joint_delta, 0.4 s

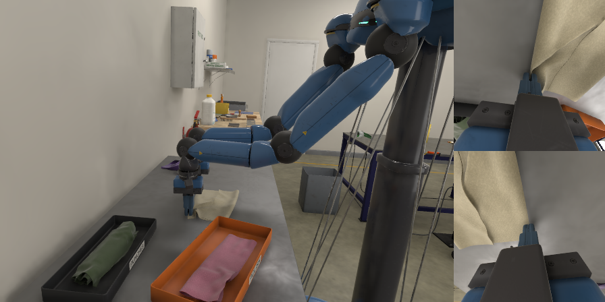R joints -10 33 55 0 -90 -82, 608 -117 14, -3 0 -100, 100 4 -3, 0. L joints -13 32 56 0 -91 -75, 600 95 16, -4 0 -100, -100 -4 4, 4. Torso joints 756. Base. Camera 418 998 469, 7 -97 -24, -100 -8 5

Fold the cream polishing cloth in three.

R498486543500478520536 L501493527497494491525 B500500500
